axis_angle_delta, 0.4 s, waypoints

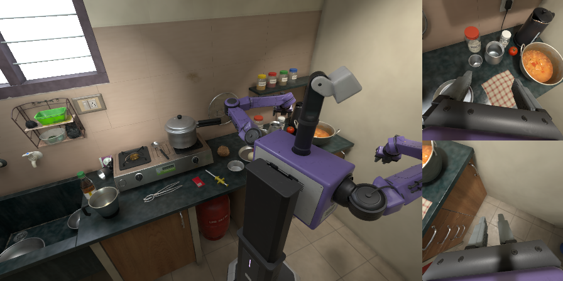R 685 -131 207, 49 23 -84, 41 -91 -1, 26. L 530 451 327, 46 45 -77, 70 -71 0, 88. Base. Camera -578 -332 974, 46 70 -55, 82 -57 -5

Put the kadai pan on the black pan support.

right position: -0.2 0.2 0.2; rotation: -0.27 -0.95 -0.19 0.2
left position: -0.4 0.2 0.1; rotation: -0.13 -0.97 -0.20 0.2
base: 3.9 -0.1 -3.6
